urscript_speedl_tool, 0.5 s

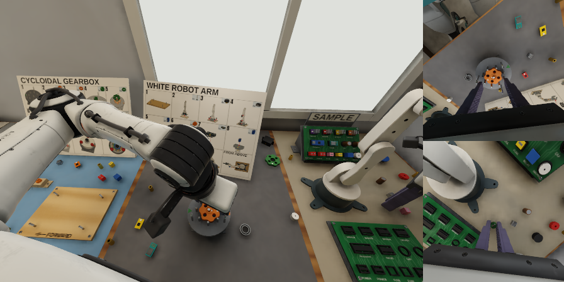R 539 465 216, 0 100 0, 87 0 50, 17. L -2 399 187, 13 97 22, -89 1 46, 61. Base. Head 18 44. Camera 494, 0 69 72, 100 0 0

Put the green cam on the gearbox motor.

speedl(in_tool([-0.088, -0.073, -0.155, 0.07, 0.00, -0.36]), a=5) # right
rq_move(255) # right
speedl(in_tool([-0.039, 0.129, -0.080, 0.00, 0.15, 0.16]), a=5) # left
rq_move(199) # left
set_base([0.000, 0.000, 0.000])
set_head([0.00, 0.00])
